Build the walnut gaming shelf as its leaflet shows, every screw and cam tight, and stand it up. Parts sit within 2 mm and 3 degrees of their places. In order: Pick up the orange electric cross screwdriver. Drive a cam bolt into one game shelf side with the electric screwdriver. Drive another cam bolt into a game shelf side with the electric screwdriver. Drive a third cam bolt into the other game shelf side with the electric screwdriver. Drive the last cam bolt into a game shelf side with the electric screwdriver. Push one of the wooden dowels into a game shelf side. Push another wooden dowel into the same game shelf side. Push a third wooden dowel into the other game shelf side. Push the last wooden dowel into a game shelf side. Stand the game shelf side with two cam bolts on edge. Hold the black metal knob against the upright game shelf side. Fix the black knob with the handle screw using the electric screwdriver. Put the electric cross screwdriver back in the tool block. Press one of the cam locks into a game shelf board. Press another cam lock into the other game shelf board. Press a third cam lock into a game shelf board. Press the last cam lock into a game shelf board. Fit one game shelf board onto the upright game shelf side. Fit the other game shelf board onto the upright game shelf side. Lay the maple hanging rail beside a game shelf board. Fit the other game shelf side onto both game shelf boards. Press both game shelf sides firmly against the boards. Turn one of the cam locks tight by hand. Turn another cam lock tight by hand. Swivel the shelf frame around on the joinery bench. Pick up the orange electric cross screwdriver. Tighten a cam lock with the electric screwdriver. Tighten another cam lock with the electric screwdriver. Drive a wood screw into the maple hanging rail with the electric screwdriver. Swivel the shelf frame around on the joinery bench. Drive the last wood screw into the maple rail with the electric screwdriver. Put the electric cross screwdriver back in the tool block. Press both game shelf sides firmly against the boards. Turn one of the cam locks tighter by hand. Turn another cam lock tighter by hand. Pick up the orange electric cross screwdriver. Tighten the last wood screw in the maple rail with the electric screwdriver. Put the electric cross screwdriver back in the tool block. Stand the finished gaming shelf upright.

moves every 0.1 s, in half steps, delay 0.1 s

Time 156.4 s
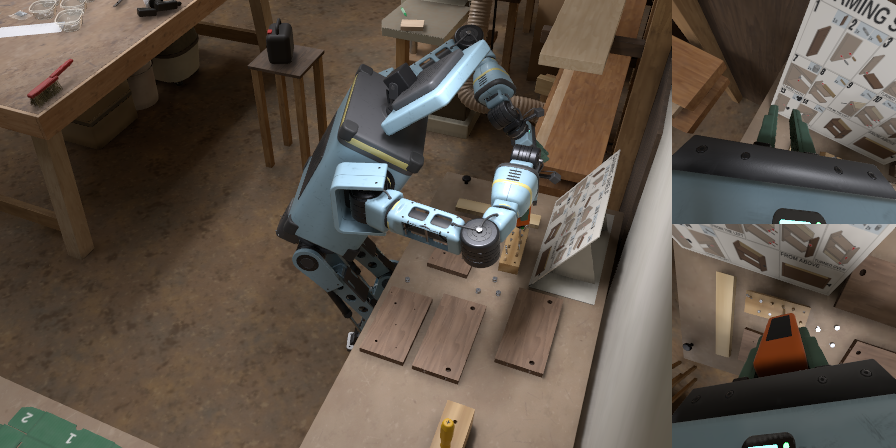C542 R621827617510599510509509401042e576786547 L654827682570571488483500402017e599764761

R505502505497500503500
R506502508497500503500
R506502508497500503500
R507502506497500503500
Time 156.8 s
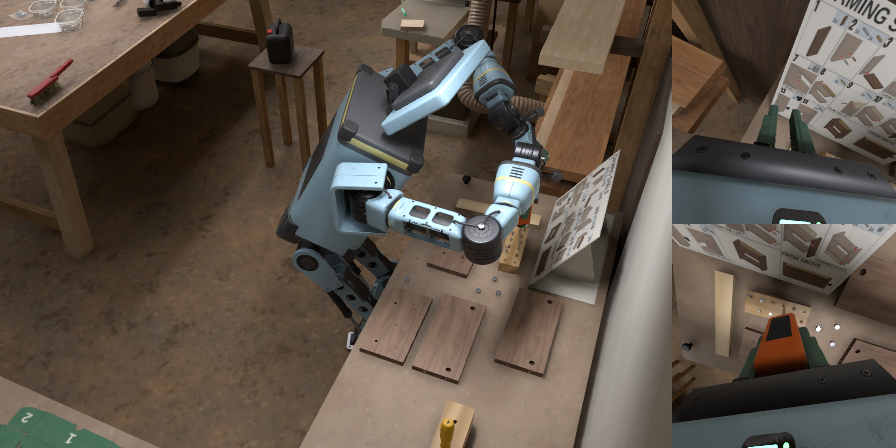C542 R622827619508599508509507401042e578785550 L654827682570571488483500402017e599764761

R509502506495500503500
R509502506495500503500
R506502508497500505500
R506502508497500505500
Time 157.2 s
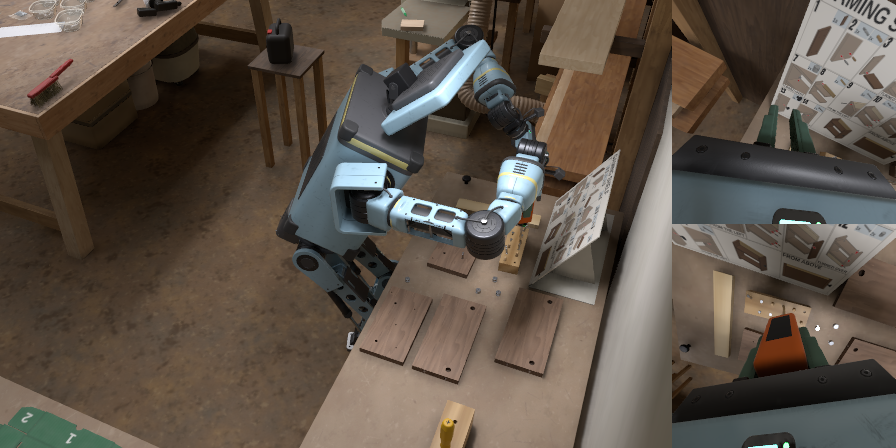C542 R624827620504600505509504401042e580784554 L654827682570571488483500402017e599764761

R507502506495500503500
R507502506495500503500
R507502506497502503500
R505502505497500503500
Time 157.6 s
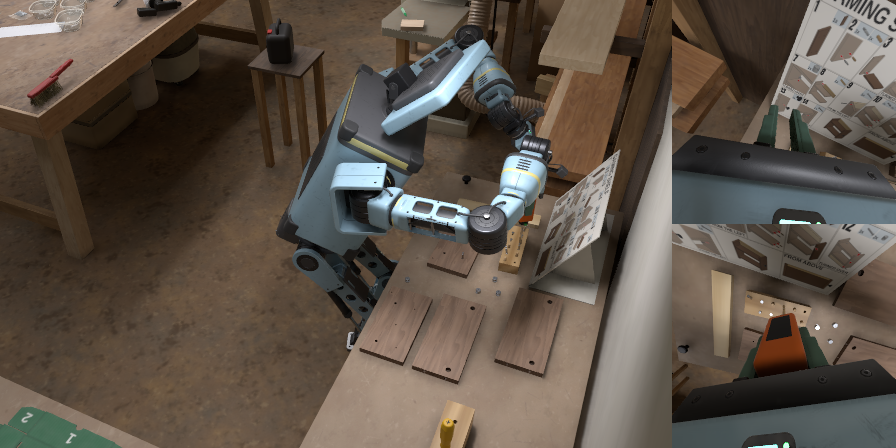C542 R625827622502600502509502400042e582783557 L654827682570571488483500402017e599764761

R503502503497500503500
R503502503
R502502500
hold
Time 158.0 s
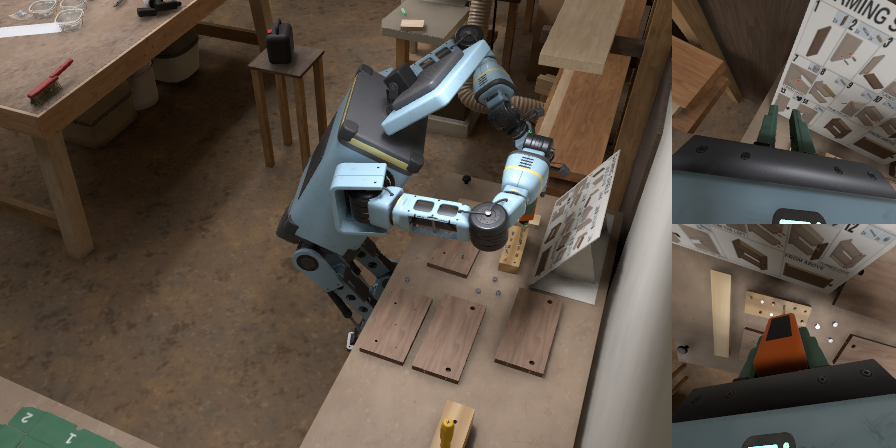C542 R626827622500600501509501400042e583783559 L654827682570571488483500402017e599764761

hold
hold
hold
hold
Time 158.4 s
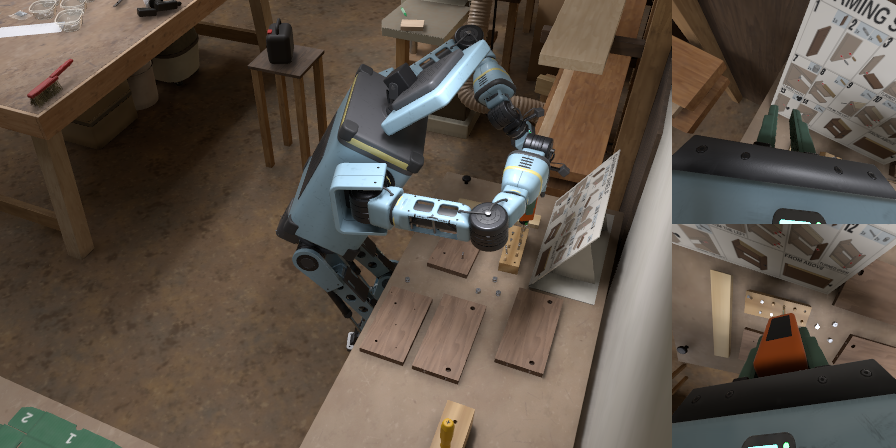C542 R626827622500600501509501400042e583783559 L654827682570571488483500402017e599764761

hold
R500496500
R500488500
R500476500
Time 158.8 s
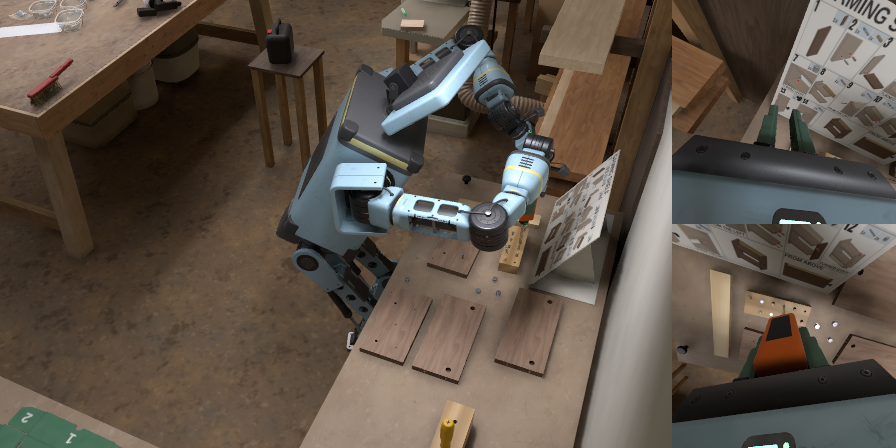C542 R626826622500600500509500400042e583783559 L654828682570571488483500402017e599764761

R500466502
R494454507e500468508
R484448515
R459470541
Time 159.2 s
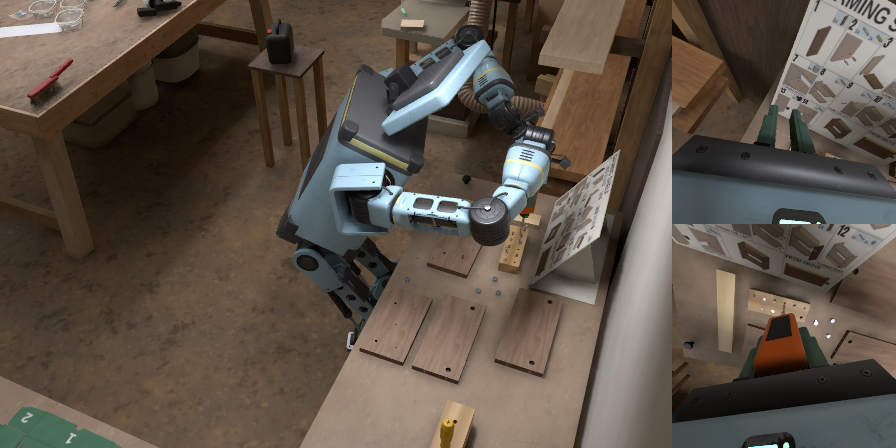C542 R625818623500600501509501400042e583779560 L654827682570571488483500402017e599764761

R436504568
R424520580
R422520580e517502541
R425520576e516496545
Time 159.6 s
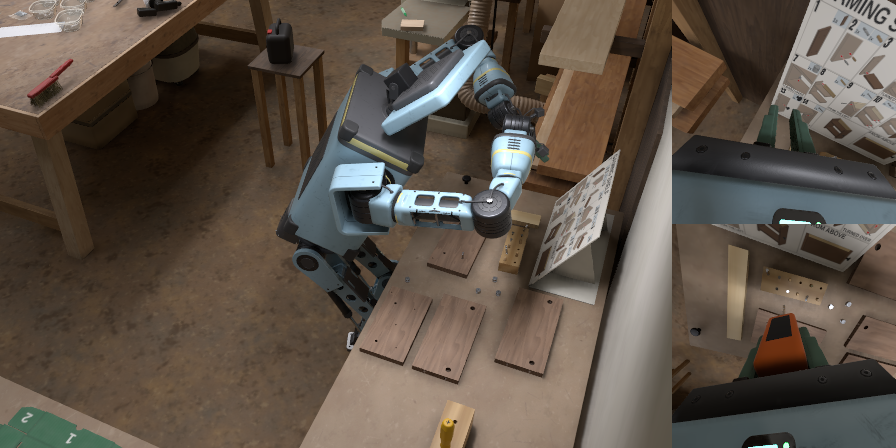C542 R609820640500600500509500400042e586778568 L654827682570571488483500402017e599764761

R433518570500500500500
R452514552
R471508532
R486502513
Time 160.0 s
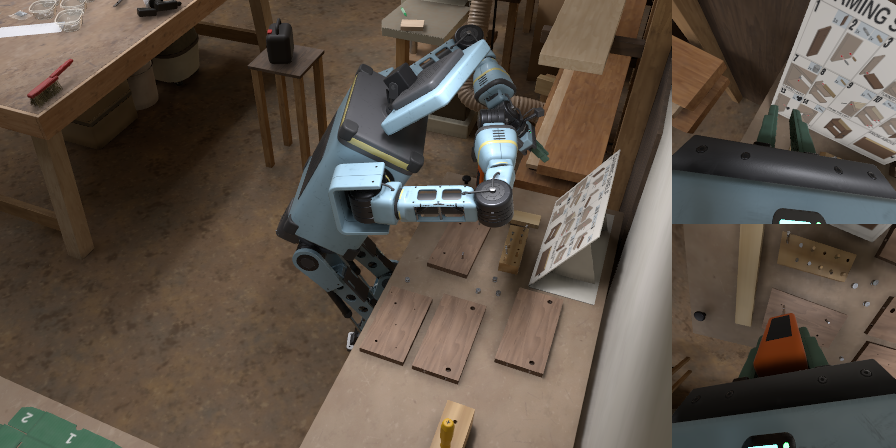C542 R598823652500600500509500400042e589778576 L654827682570571488483500402017e599764761

hold
R500498500
hold
hold
R502506500
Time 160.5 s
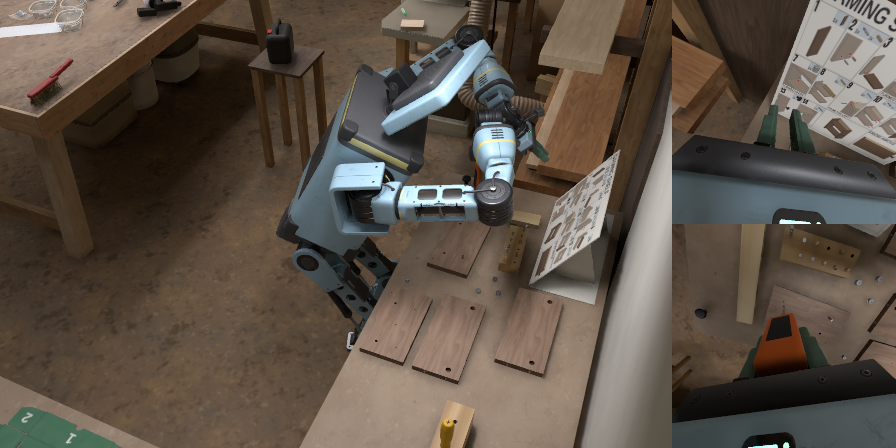C542 R598823652500600500509500400042e589778576 L654827682570571488483500402017e599764761

R506516501
R506520501
R506520501
R504516501
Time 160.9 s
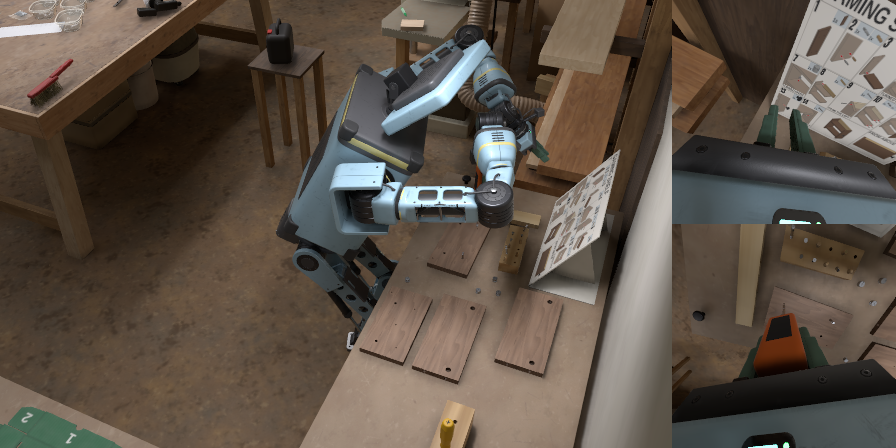C542 R599827652500600500509500400042e589780576 L654827682570571488483500402017e599764761

R502510500
R500504500
R498502500
hold
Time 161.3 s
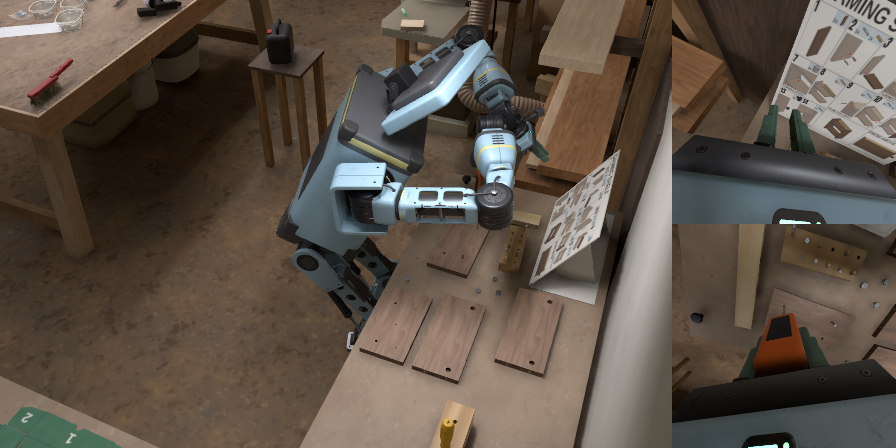C542 R599829653500600500509500400042e589781576 L654827682570571488483500402017e599764761

R500500500
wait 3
R500502500
R500508500
R500512500
R500514500
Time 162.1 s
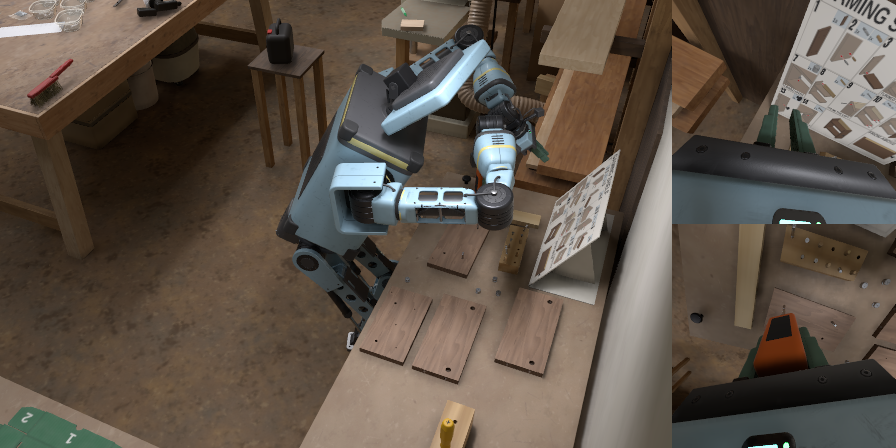C542 R599829652500600500509500400042e589782576 L654827682570571488483500402017e599764761

R500516500
R500516498
hold
R500516500
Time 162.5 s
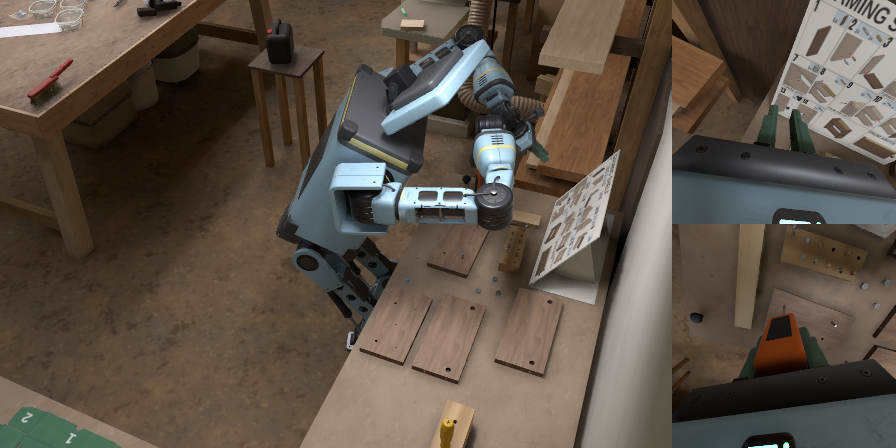C542 R599829653501600500509500400042e589782576 L654827682570571488483500402017e599764761

hold
R500516500
hold
hold
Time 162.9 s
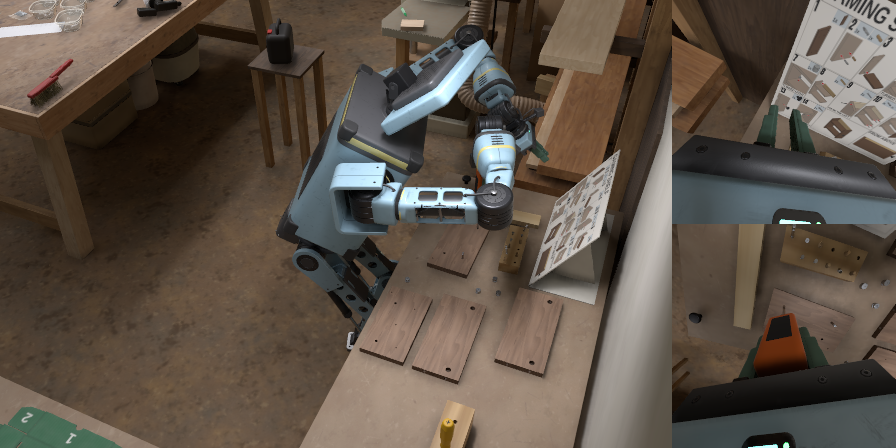C542 R599830652501600500509500400042e589782576 L654827682570571488483500402017e599764761

hold
hold
hold
hold
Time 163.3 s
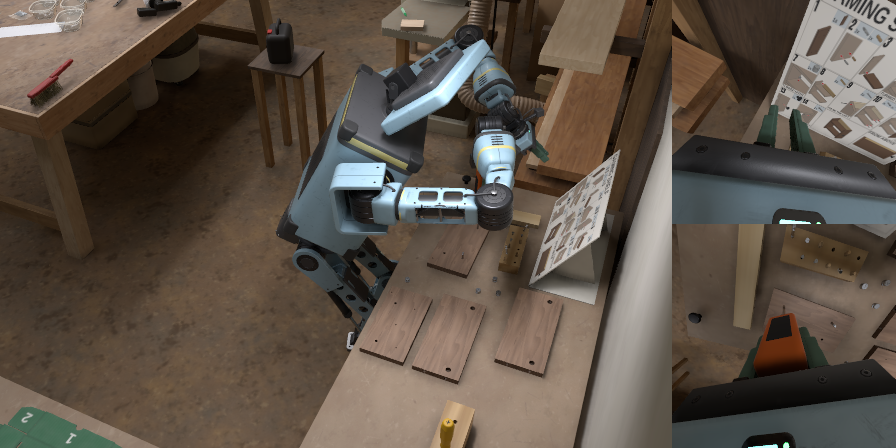C542 R599830652501600500510500400042e589782576 L654827682570571488483500402017e599764761

hold
R502514500
R502520500
R500524500
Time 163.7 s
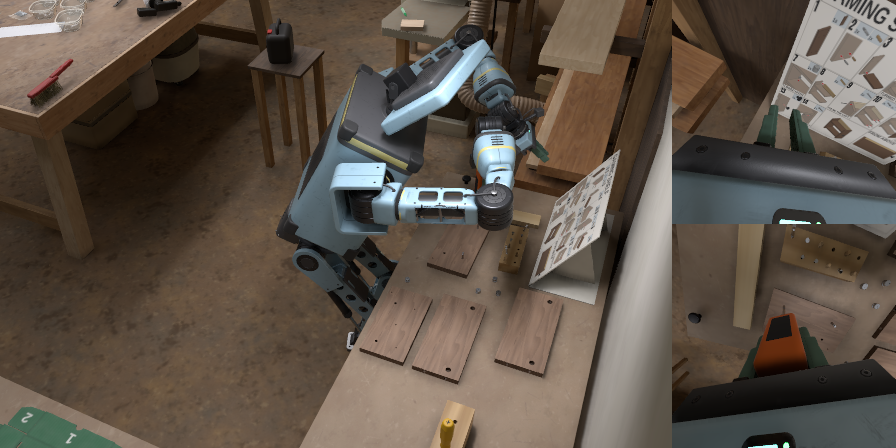C542 R599830652501600500510500400042e589782576 L654827682570571488483500402017e599764761

R500528500
R502530500
R502532500
hold
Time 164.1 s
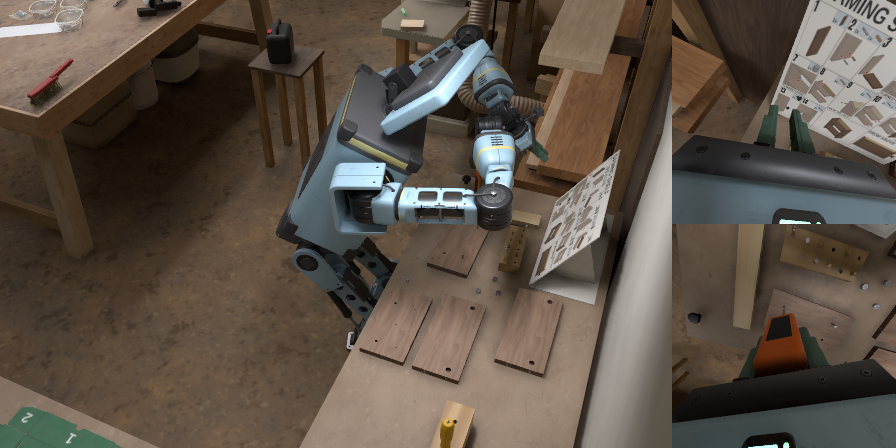C542 R599831652501600500510500400042e589782577 L654827682570571488483500402017e599764761

hold
hold
hold
hold
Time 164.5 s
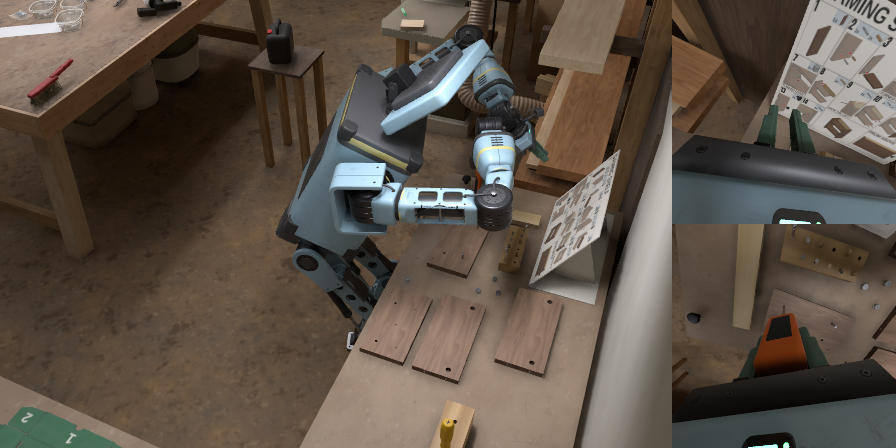C542 R599831652501600500510500401042e589783577 L654827682570571488483500402017e599764761

hold
hold
hold
R502526500
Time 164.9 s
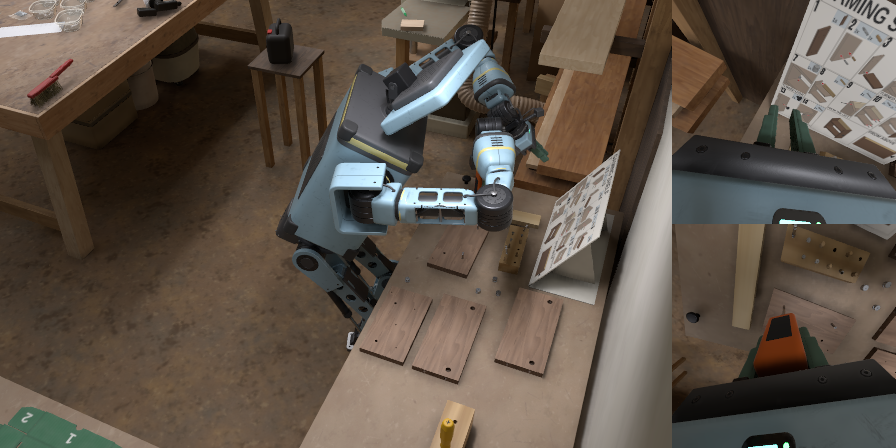C542 R599831652501600500511500401042e590783577 L654827682570571488483500402017e599764761

R502528500
R502532500
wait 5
R502528500
R502524500
R500514500
R500502500
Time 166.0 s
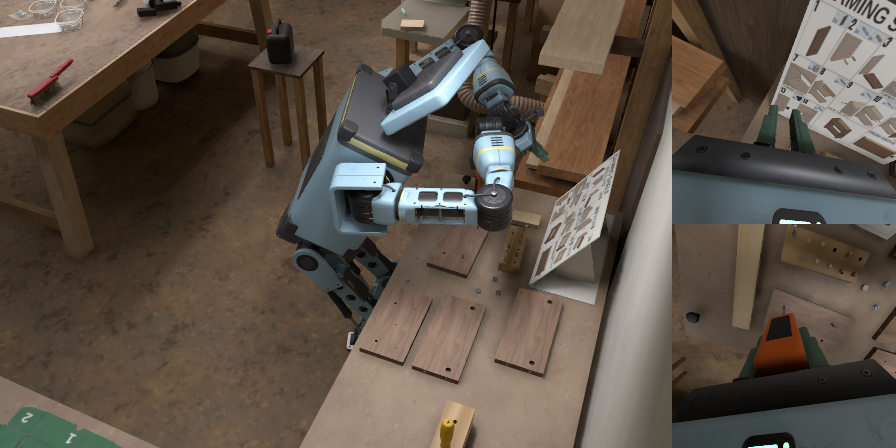C542 R599831653501600500511499401042e590783577 L654827682570571488483500402017e599764761

R500486500
R500468500
R500456500500500500500
R498458500
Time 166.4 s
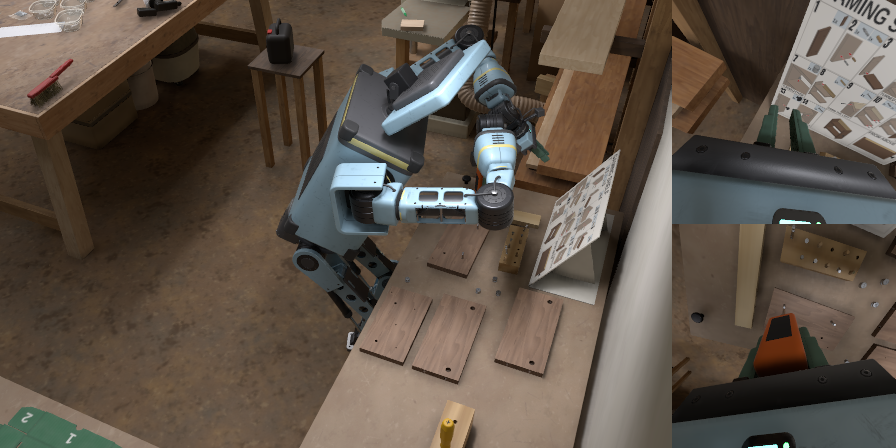C542 R599827652500600500509500400042e589782577 L654827682570571488483500402017e599764761

R498474500
hold
hold
hold
R524498494
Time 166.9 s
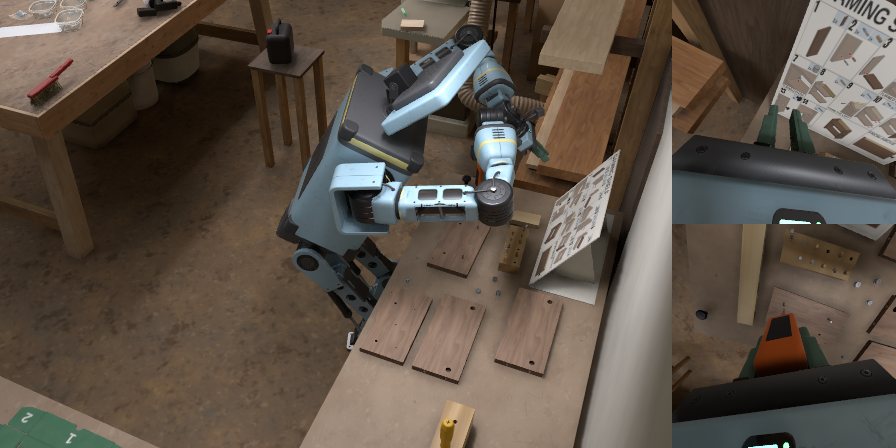C542 R599823652500600500509500400042e589779577 L654827682570571488483500402017e599764761

R550496488
R580494479e500498500
R602492472e501496504
R608490471500500500500e501494511
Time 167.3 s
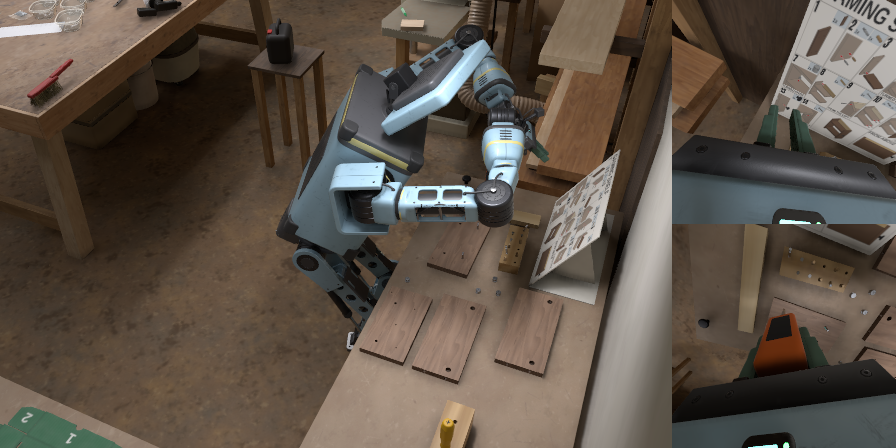C542 R612822649500600500509500400042e589779577 L654827682570571488483500402017e599764761

R601492474e503494519
R575494481500500500500
R547496487
R520498495
